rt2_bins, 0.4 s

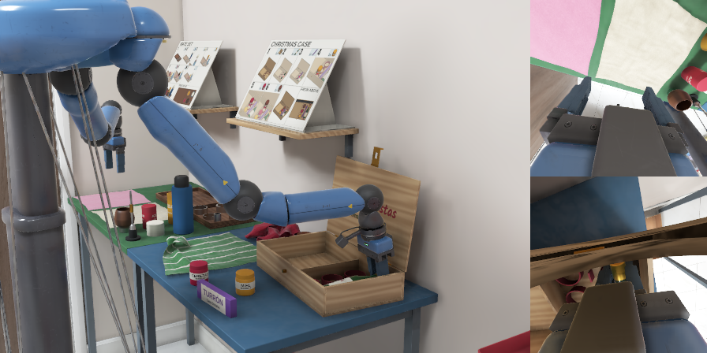R 602 -473 49, 17 -5 -98, -23 -97 1, 24. L 425 729 184, 0 0 -100, 0 -100 0, 94. Base. Camera -575 -1505 662, 60 77 -21, 79 -62 -1

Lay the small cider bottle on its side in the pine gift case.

0 127 128 113 132 148 128 255 128 128 128 128 128 128 0 128 128 128
